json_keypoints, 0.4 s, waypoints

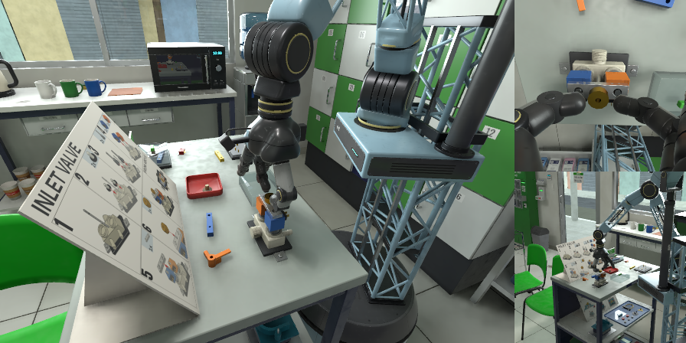R 427 394 113, 0 -1 -100, 37 -93 1, 31, tips 0 -29 158, 30 112 168, 0 25 160, -30 111 167. Camera 445 834 427, 2 -86 -50, -100 -4 2
{"arm": {"points": [427.4, 395.1, 232.9, 417.4, 417.7, 112.7, 436.4, 370.7, 113.0], "thumb": [0.0, -28.8, 157.8], "index": [30.3, 111.9, 167.5], "middle": [0.0, 25.2, 160.4], "ring": [-30.3, 111.4, 167.1]}}

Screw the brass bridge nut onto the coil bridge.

{"arm": {"points": [428.3, 396.5, 230.9, 404.8, 406.7, 111.0, 450.3, 384.4, 110.9], "thumb": [0.0, -28.4, 157.9], "index": [30.3, 124.1, 156.7], "middle": [0.0, 25.6, 160.3], "ring": [-30.3, 124.0, 156.8]}}
